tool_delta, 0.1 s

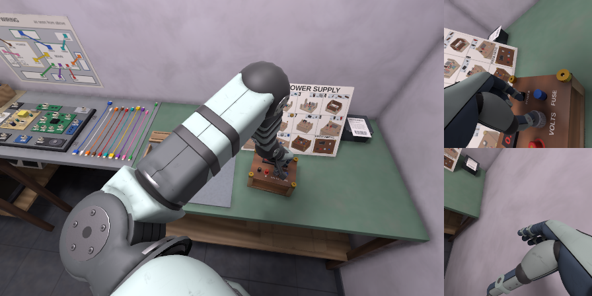R 522 215 -182, 0 100 0, 69 0 73, 81, tips 13 -10 103, 18 89 104, 3 90 105, -11 90 102. L 219 656 425, -1 100 0, -83 -1 -55, 14, tips 12 -21 103, 12 -60 106, 5 -37 62, -9 -34 55. Base. Head 43 52. Camera 764, 0 79 62, 100 0 0

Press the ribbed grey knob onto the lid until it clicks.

R501503500500500500500 L500503514500500500505t500505502i500500499m500500500r500500500 B500500500
